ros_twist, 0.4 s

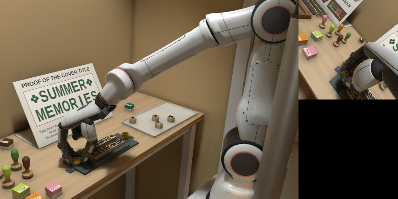R 485 235 36, 0 2 -100, 89 46 1, 12, tips 19 51 175, 35 86 178, 8 83 176, -14 60 79, -31 59 73. Base. Camera -209 731 571, 60 -71 -37, -75 -66 5

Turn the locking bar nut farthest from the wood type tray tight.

twist: {linear: {x: -0.002, y: 0.001, z: 0.000}, angular: {x: 0.00, y: 0.00, z: -0.54}}
gripper: {position: 0.000}
thumb: {thumb_x: 0.000, thumb_y: 0.000, thumb_z: 0.000}
index: {index_x: 0.000, index_y: 0.000, index_z: 0.000}
middle: {middle_x: 0.000, middle_y: 0.000, middle_z: 0.000}
ring: {ring_x: 0.000, ring_y: 0.000, ring_z: 0.000}
little: {little_x: 0.000, little_y: 0.000, little_z: 0.000}
cmd_vel: {linear: {x: 0.000, y: 0.000}, angular: {z: 0.000}}
